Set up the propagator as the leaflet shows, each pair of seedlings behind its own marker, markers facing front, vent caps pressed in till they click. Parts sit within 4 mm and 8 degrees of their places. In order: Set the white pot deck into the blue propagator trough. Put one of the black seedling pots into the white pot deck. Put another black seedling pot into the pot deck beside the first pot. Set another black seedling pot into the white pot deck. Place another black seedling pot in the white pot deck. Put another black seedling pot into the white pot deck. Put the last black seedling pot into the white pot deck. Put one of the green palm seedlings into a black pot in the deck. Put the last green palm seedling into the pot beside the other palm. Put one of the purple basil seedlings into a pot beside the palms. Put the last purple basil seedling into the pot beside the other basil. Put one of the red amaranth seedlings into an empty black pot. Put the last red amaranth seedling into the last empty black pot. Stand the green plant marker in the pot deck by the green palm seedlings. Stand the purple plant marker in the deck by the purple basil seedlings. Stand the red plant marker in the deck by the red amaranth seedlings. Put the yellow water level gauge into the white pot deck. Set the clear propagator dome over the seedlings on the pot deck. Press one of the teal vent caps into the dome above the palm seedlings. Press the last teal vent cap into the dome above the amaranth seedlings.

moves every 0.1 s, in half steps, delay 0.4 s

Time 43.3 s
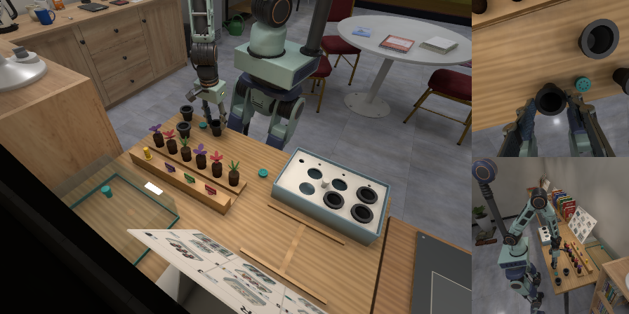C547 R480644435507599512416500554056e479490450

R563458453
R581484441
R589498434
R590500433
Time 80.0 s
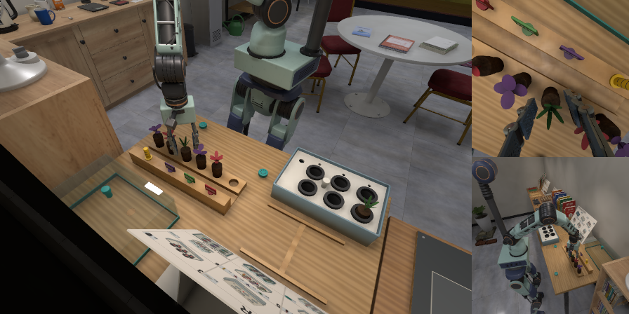C547 R457643395500600500402500478048e460507453

hold
R500474500e502488515
R500446500e510472527
R500420500e521458537
R502404499e529450541
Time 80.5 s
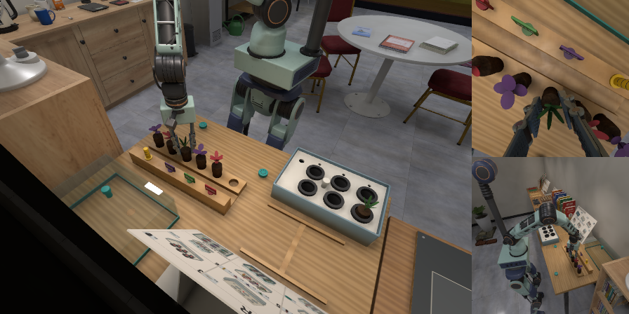C547 R457643395500600500402500478034e460507453

R510400496e535450537
R523412492502502499500e537456524
R553442483500508500500e539464501
R583470474500514500500
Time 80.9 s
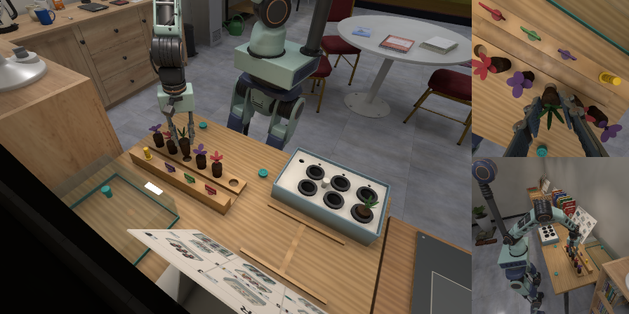C547 R457630395500600500402500478034e462501458

R600490467502516499500
R600498467502516499500
R600500467499516498500
R603500468499516498500
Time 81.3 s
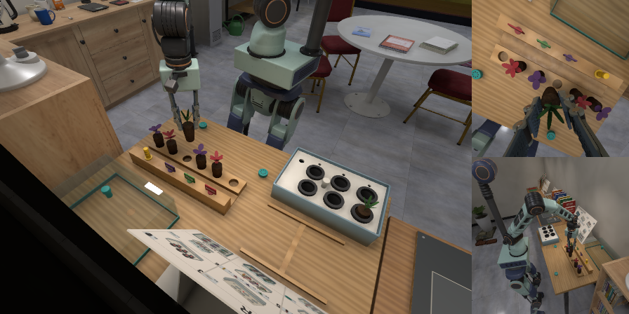C547 R465614393500600500402500482034e470491463

R604500470499516498500e533496458
R603500468499516498500e533500458
R603500468499516498500e538502455
R602500466500516500500e541504453
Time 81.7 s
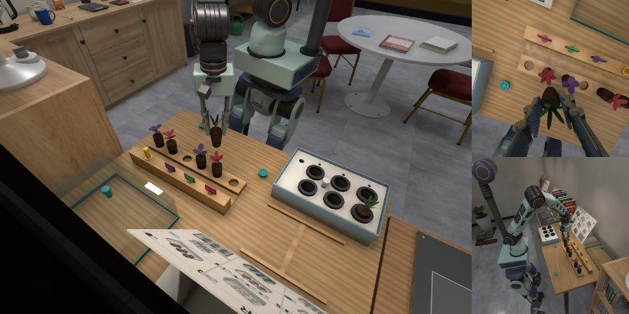C547 R488613386500600501400500495034e480487454

R602500466500516500500e541506453
R601500469499516498500
R599500470499516498500
R603500468499516498500
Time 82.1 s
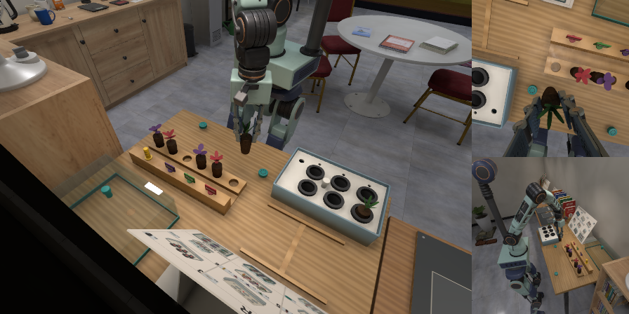C547 R510613379499600501400499507034e488487444

R603500468499516498500
R603500468499516498500
R599500470500516500500e548522456
R601500469500516500500e550526456
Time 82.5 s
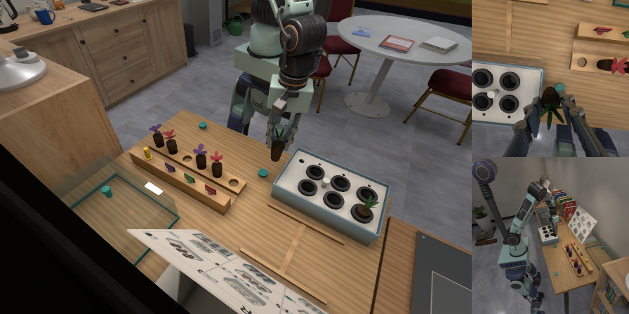C547 R532613372499600501402499519034e498488434

R603500468499516498500e555526460
R601500469497516499500e559526462
R600500467497516499500
R600500467499514498500
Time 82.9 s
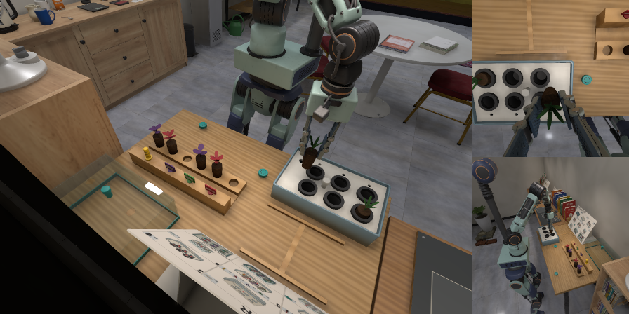C547 R554613365499600501405499532034e509493423

R599500470499516498500
R598506471497516499500
R579526476498512501500
R555546482499508498500
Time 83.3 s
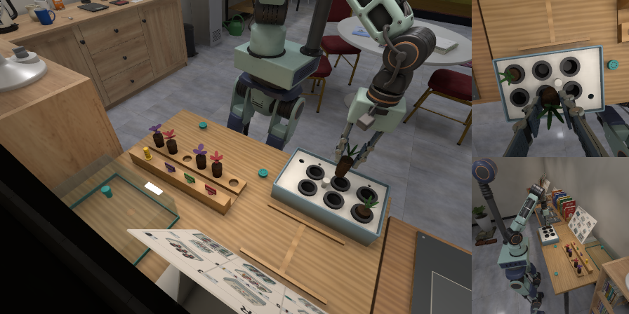C547 R577613358499600501410499543034e523499414

R529548489499504498500
R507536496
R500520500
hold
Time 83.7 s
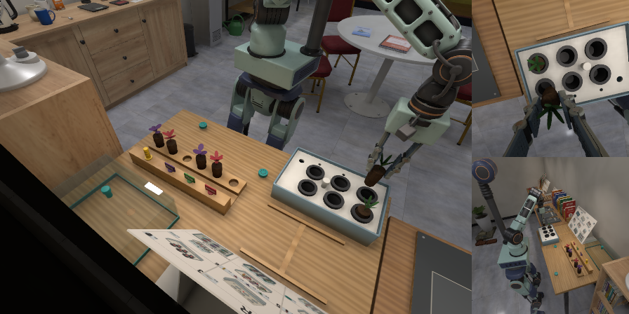C547 R596617353499600501415498552034e538508408

hold
hold
R500518500e496512493
R500538500e501524487
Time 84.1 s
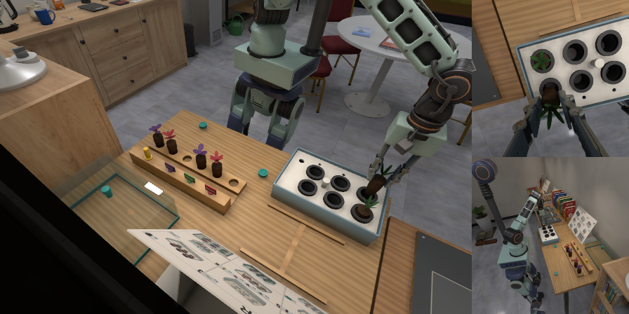C547 R598624351499600501415499553034e541514405

R499554498e508528486
R499558498501500502500e508532486
R500548500
R500534500
R500518500
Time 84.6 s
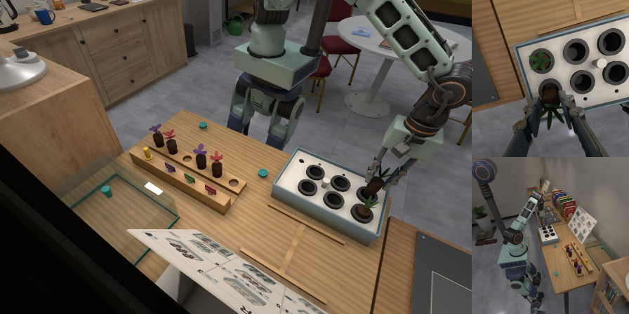C547 R598628352499600501415499553034e541516404

R500508500500500500523
R500502500
hold
hold
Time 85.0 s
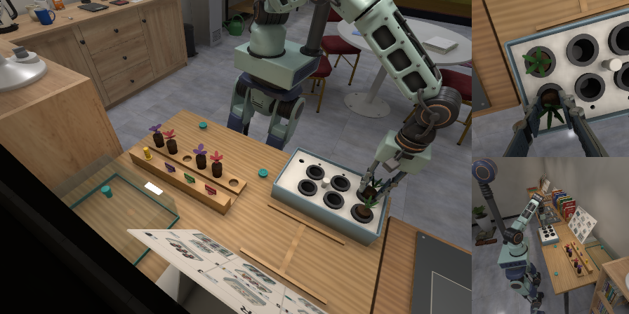C547 R598638351499600502415498553034e543522401

hold
hold
hold
hold
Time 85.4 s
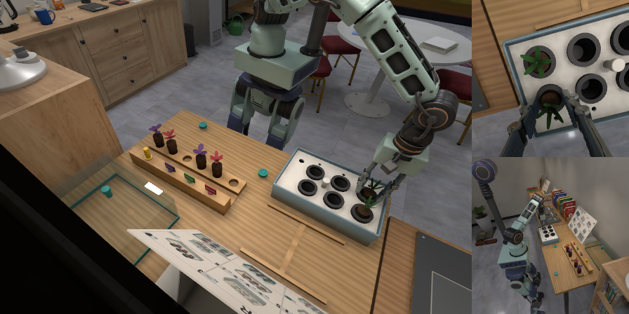C547 R598639351498600502415498553053e543523401

R500474500
R498444501
R489420502
R477414505500498500503
R446438515500490500500
R416470525500484500500e432452524
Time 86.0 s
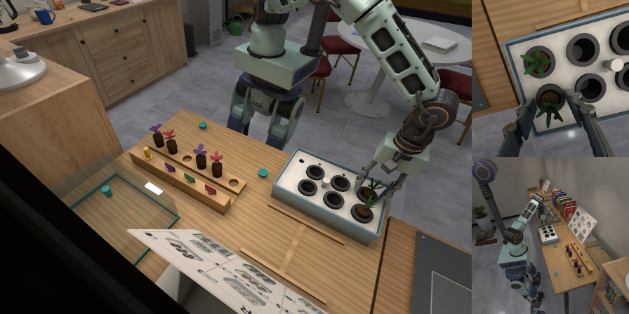C547 R598637351499600502415498553057e543522401

R400490528503482501500e422462523
R395498529503482501500e426464526
R398500529500482500500e431466530
R393500530500480500500
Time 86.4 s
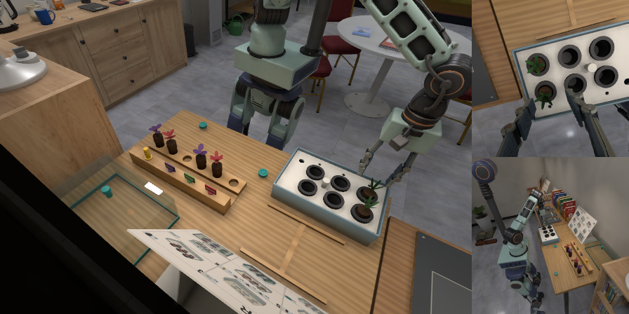C547 R592621353499600501413499550060e537510407

R393500530503480501500
R395500529503482501500
R395500529501482502500
R393500530500482500500e437482542
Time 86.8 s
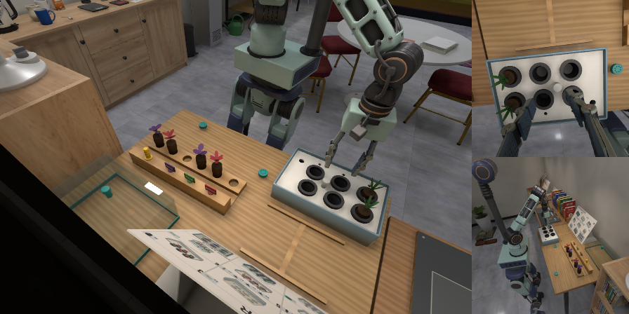C547 R569620359499600500407499538060e520501413

R395500529500482500500e437488542
R395500529501482502500
R395500529501482502500
R393500530501482502500
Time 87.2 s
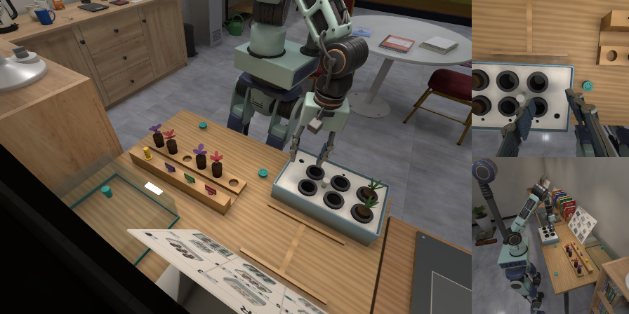C547 R546620366499600500403499524060e507495422

R392502531500482500500
R393500530500482500500e445500547
R393500530501482502500e446504546
R395500529501482502500
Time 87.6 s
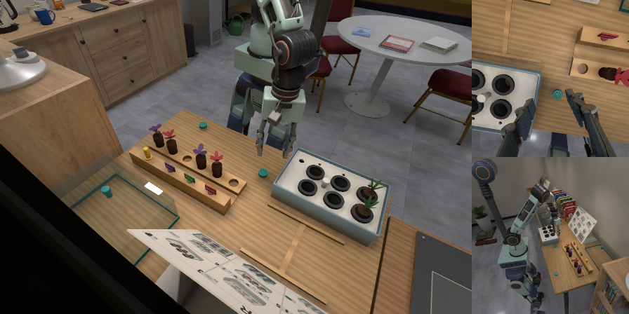C547 R523620372499600500400499510060e494492432

R396500530500482500500
R396502530500482500500
R406512527501482502500
R420522523501484502500
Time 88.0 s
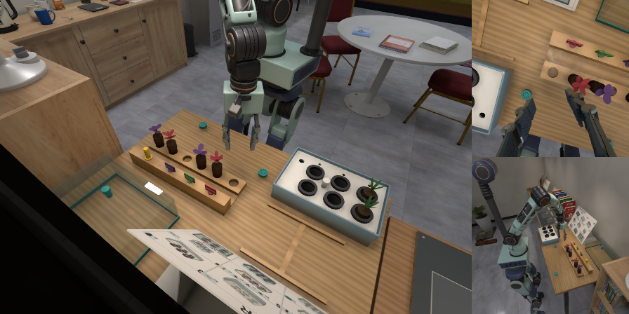C547 R500620379500600500400500496060e482491442

R450532515
R477532505e480522494
R496520500501500502500
R500506500
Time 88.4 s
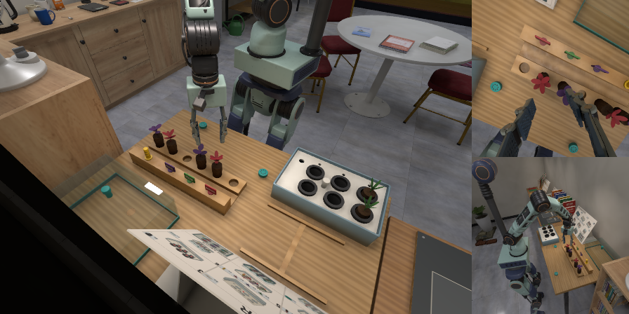C547 R478621385500600500402500482060e473494452

hold
hold
R500520500
R500542500
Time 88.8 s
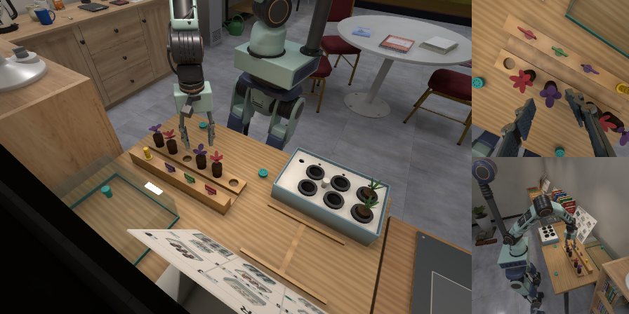C547 R471627387500600500402500478060e468498452

R502556499
R502560499
R500548500
R500534500
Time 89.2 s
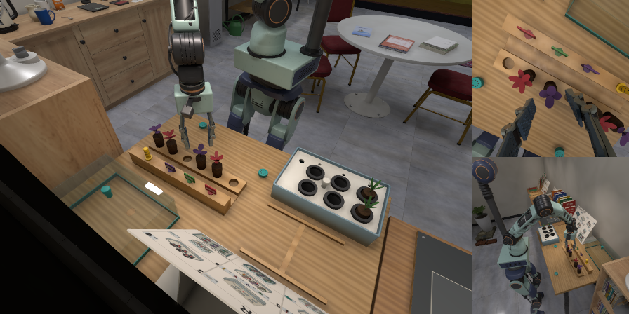C547 R471628387500600500402500478060e467499451

R500518500
R500508500
hold
hold
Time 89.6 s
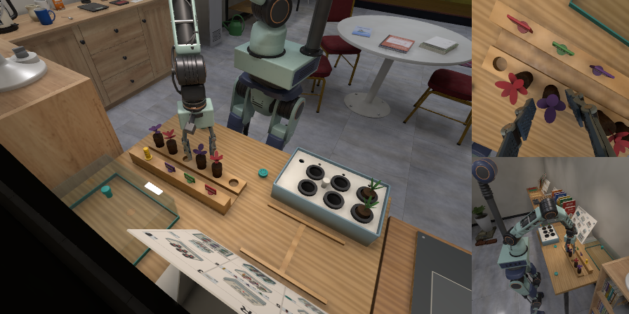C547 R471640387500600501402500478060e465505445

R500500500500500500467
hold
hold
hold
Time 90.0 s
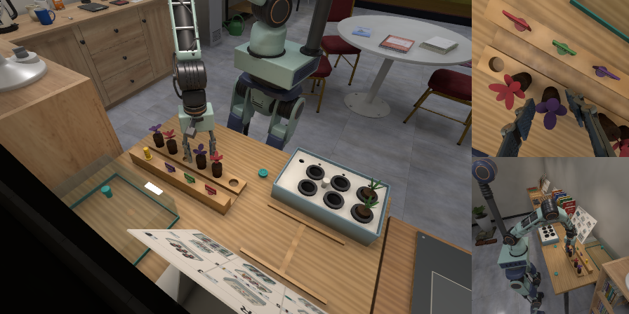C547 R471643387500600500402500478060e465506444

hold
hold
hold
hold
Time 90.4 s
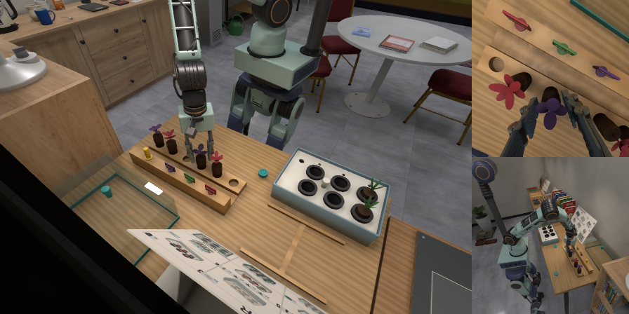C547 R471643387500600500402500478040e465506444

R500478500
R500450500e506476527
R500420500
R500404500
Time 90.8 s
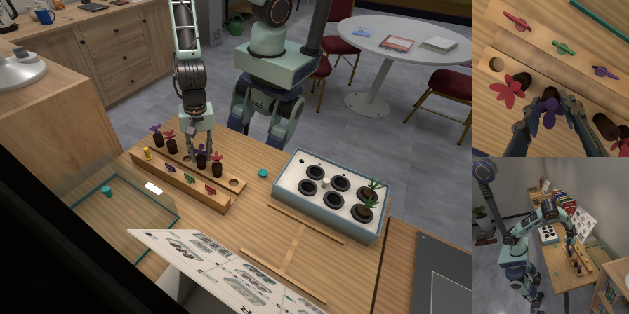C547 R471643387500600500402500478035e465506444

R506400498
R517406494
R545432481502508499500
R573464470502518499500e533482481
